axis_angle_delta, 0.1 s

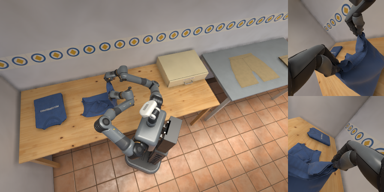R 577 -315 1089, 26 10 -96, 90 34 28, 0, tips 14 40 124, 24 48 124, 6 53 125, -13 47 121. L 457 -174 1089, 28 3 -96, -95 -11 -28, 0, tips 15 -38 123, 24 -51 125, 6 -51 125, -13 -48 121. Base. Camera 44 423 2379, 10 -48 -87, -94 -34 8

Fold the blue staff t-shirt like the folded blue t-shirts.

right position: -1.1 -1.9 0.0; rotation: 0.01 0.00 -1.00 2.0; thumb: 0.9 3.8 -2.0; index: -0.2 -2.1 -1.1; middle: 0.0 -1.2 -0.6; ring: -0.1 0.1 0.0
left position: -0.7 -1.5 0.0; rotation: 0.01 0.00 -1.00 2.0; gripper: 0.0; thumb: 0.7 -3.4 -1.8; index: -0.2 2.4 -1.2; middle: 0.0 1.1 -0.6; ring: 0.0 0.0 0.0
base: 0.0 0.0 1.6
